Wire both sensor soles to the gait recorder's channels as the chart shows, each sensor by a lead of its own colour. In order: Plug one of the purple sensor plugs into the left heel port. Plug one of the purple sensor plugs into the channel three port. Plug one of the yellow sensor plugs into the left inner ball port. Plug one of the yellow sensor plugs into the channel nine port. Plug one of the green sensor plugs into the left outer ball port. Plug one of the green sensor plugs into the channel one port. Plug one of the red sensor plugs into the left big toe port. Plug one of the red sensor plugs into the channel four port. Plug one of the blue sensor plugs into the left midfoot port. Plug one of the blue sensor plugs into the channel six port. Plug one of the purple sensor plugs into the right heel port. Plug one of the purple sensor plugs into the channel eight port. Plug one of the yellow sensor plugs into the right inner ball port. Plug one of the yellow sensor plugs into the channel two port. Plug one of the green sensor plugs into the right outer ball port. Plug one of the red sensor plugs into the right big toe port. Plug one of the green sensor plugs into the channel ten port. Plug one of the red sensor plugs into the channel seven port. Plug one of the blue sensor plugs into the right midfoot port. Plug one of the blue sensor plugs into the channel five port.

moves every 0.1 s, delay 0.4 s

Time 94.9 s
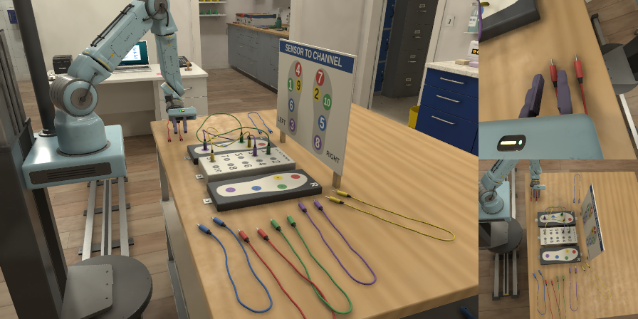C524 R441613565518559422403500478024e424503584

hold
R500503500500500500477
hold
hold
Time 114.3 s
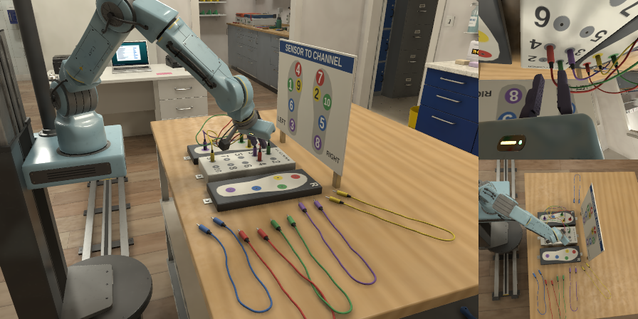C524 R512595498531585543420500559023e432501480

R493498543487490508500
R493500544486489507500
R494501544485489506500
R494501544485489506500
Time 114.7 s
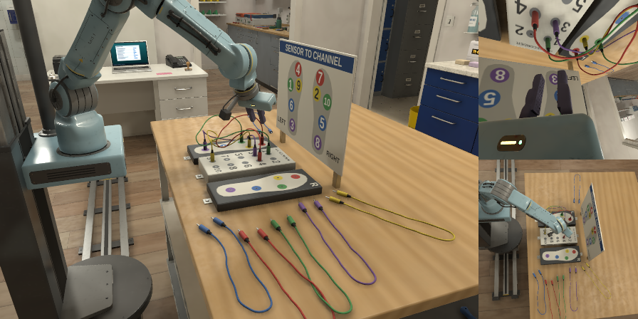C524 R510580507522591536415500553023e429492493

R494501542486490506500
R494500543486490505500
R494500544485489504500
R494500543485489503500
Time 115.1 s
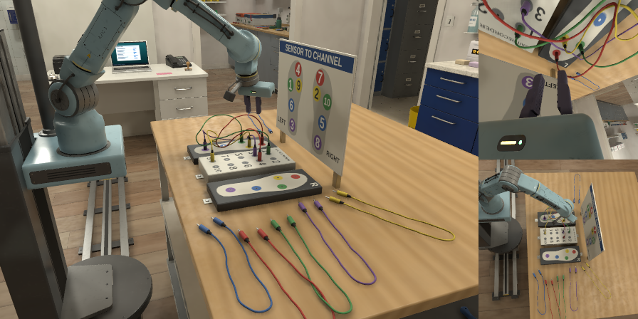C524 R507580526508598519408500538023e433489511

R494501542485490503500
R495500542484490503500
R496500540486490502500
R497500526491493501500
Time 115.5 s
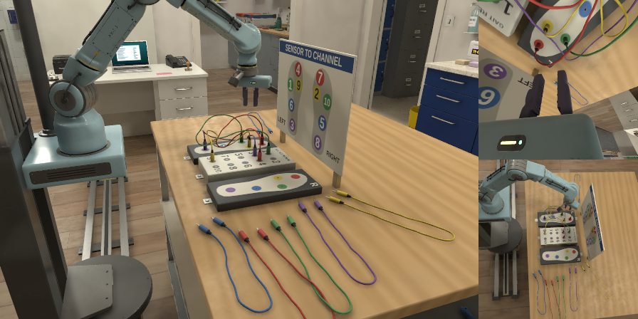C524 R504580545500600498403500523023e435490529

hold
hold
hold
R505500512497498500500
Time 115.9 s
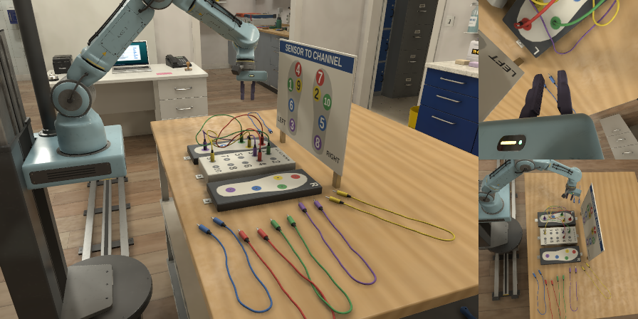C524 R502580563498597475400500508023e437494546

R511501524494496500500
R515507535492494500500
R516514537490493500500
R516528535488492500500
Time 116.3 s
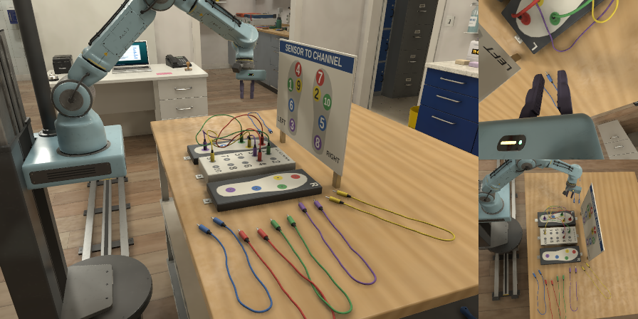C524 R502580565498596472400500506023e437494548

R513539529488492500500
R510543519489493499500
R507542513490493498500
R505536509492494498500
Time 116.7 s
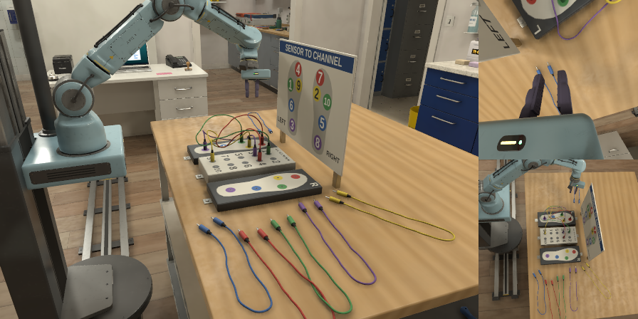C524 R507581576500593464400500500023e442504561

R503528507494495499500
R502516503496497499500
hold
hold
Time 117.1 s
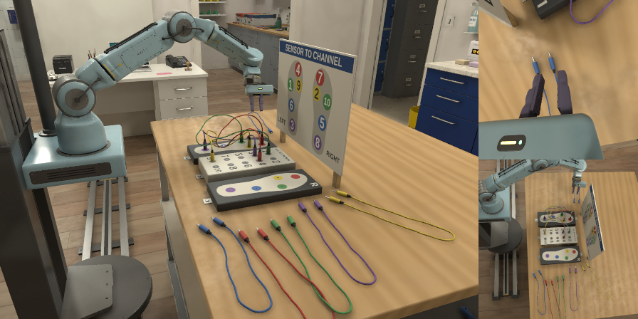C524 R512600587507584447401500487023e447522575

hold
R501504496494500499500
R503508492487500498500
R503511491484501498500
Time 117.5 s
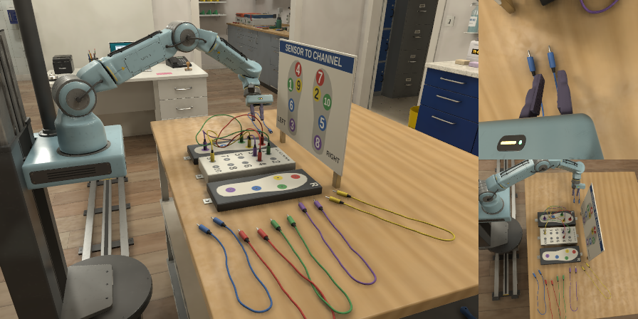C524 R513607589510581442402500483023e448529579

R503510491483501497500
R503509491484500497500
R502510493485500498500
R502511494489500498500
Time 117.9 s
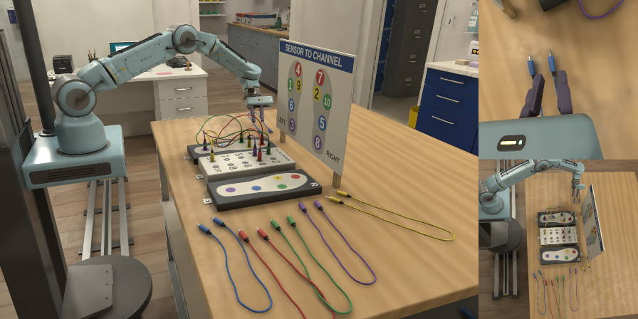C524 R514609588512575435402500483023e448532582

R501512496
R500509497
R500507499499500500500
hold
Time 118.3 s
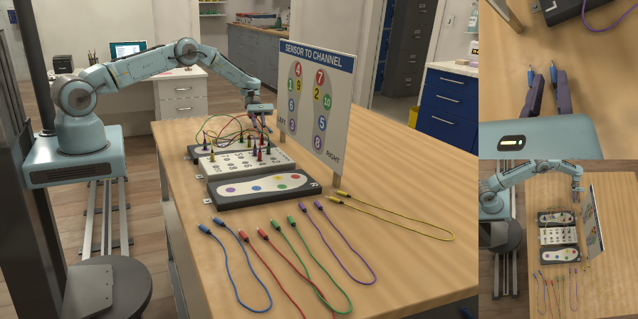C524 R515613584513557419401500484023e447545589

hold
R500503500501499500490
R500503500501499501490
R500503500501500501479
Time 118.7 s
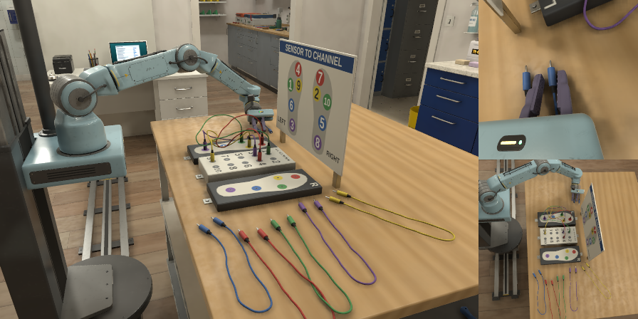C524 R515617583514553416401500484023e447549590

hold
hold
hold
hold
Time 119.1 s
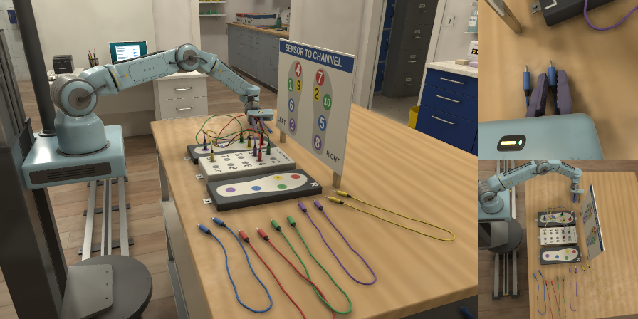C524 R515617583515553416401500483013e447549590

hold
R494493502
R488483504502501501500
R486470503508502501500
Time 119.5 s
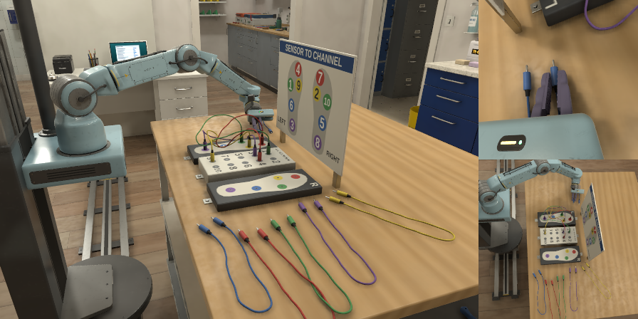C524 R516617583515553416401500483011e447549590

R487466499515504502500e496446477
R488463494518505502500
R488462493519505502500
R488463493519505502500
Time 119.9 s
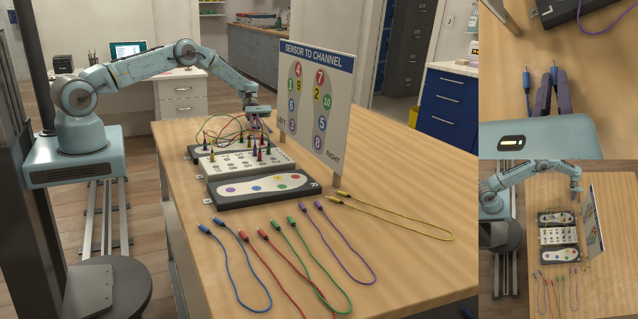C524 R513613584514554417401500484011e446544591

R489462491519505502500
R488465487519505502500
R487469483519505501500
R485475476519505501500
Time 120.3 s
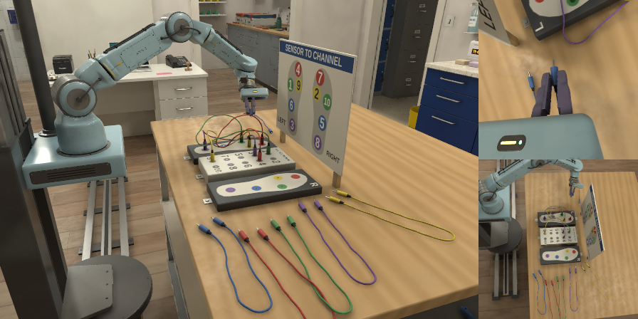C524 R507596582507575435400501490011e443521579

R484482470519505501500
R485491467519505500500
R485496465519505499500
R484499464519505499500
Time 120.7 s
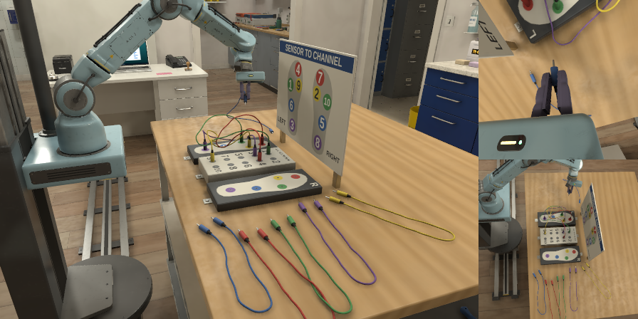C524 R501582575502591458400501498011e438502563

R485499464519505499500
R486500465518504499500
R485501464519505499500
R485505465519505498500
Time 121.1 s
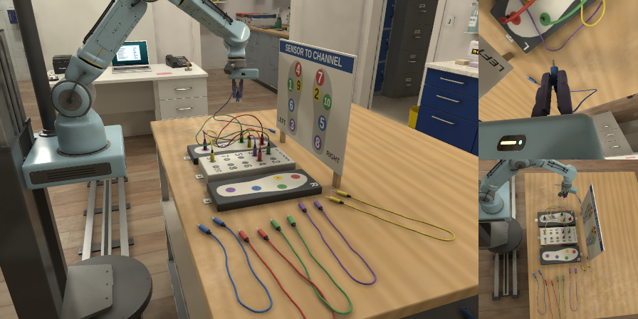C524 R494578561500599485400501505011e431488543

R487511467519505498500
R490521474519504498500
R493530482519504497500
R496535490518504497500
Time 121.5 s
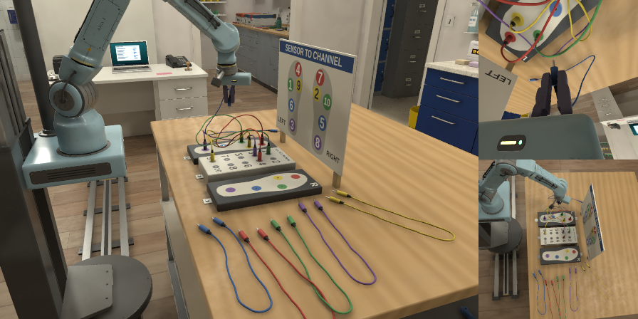C524 R488579545502599513401500512011e424481524

R499535497516503497500
R500532501511501498500
R500524501505500499500
R500514501502500499500
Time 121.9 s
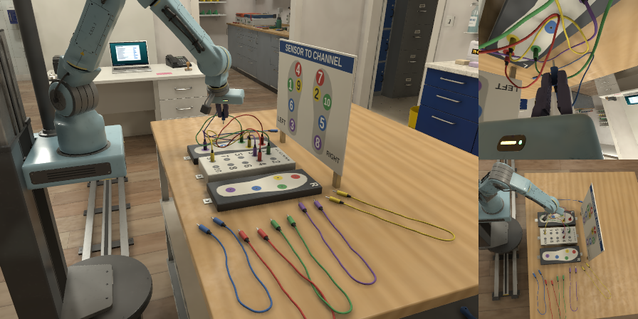C524 R484587536506593537402500518011e423484505

R500504500
hold
hold
hold
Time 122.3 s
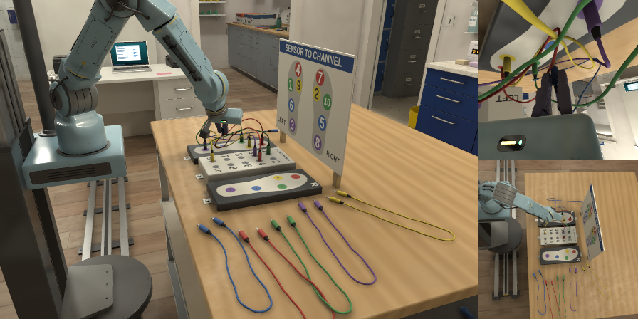C524 R484601536510585552402500520011e430495489

hold
R500506500
R500512499
R500512499
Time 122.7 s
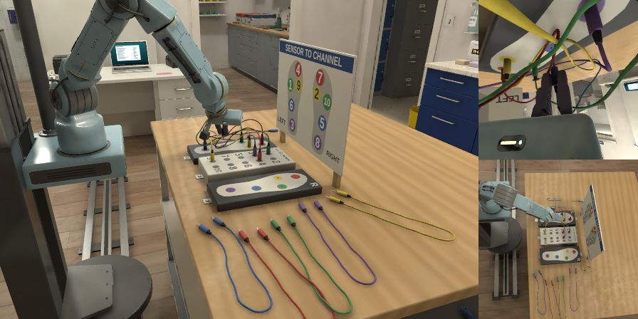C524 R484601535511585552402500520011e431495488

R500508500
R500507500
R500508500
R500509500
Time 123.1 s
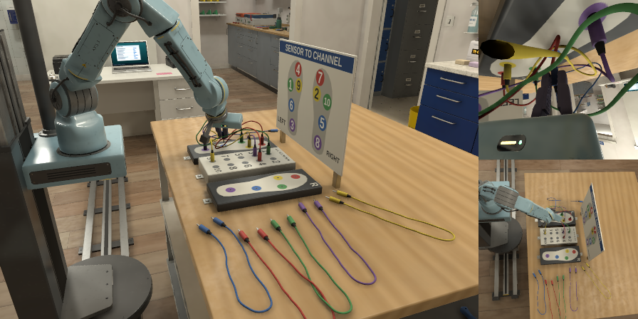C524 R484605535510585552402500520011e432497487

R500510500
R500511500
R500511500
R500510500
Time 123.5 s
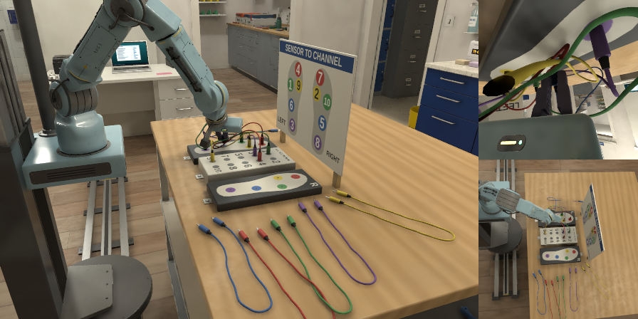C524 R484608535511585552402500520011e434500486

hold
R500503501
R500500501
R500499501
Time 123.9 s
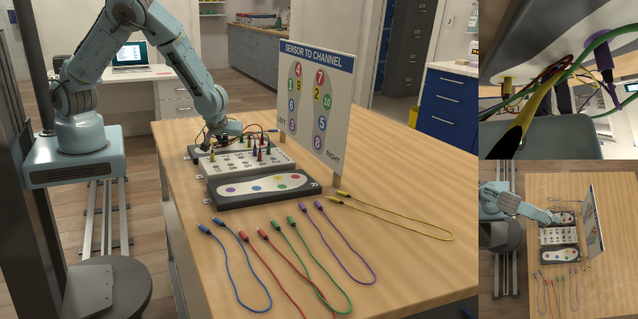C524 R484610535511584553402500520011e436502485

hold
hold
R499499500500500500513
hold
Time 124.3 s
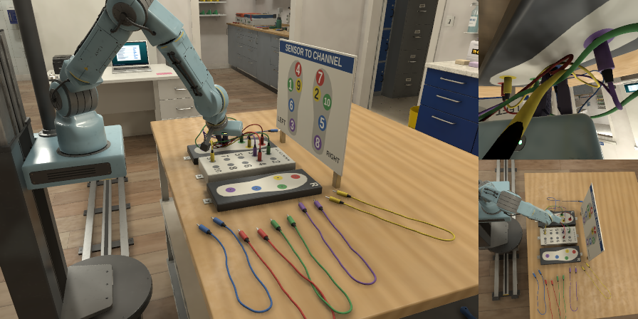C524 R484610535511585552402500520011e435502485

hold
hold
hold
hold
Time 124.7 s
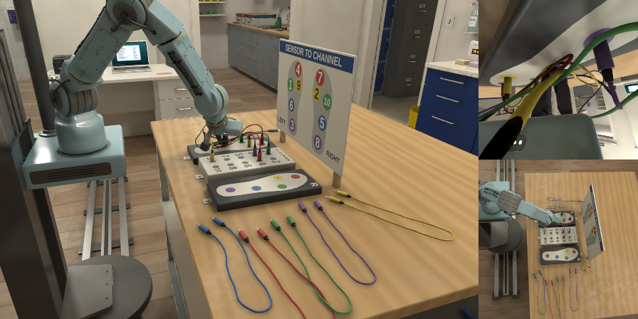C524 R484610535511585552402500520013e436502486

R499495500
R497486499
R497474498
R498464499
R500460500500502500500
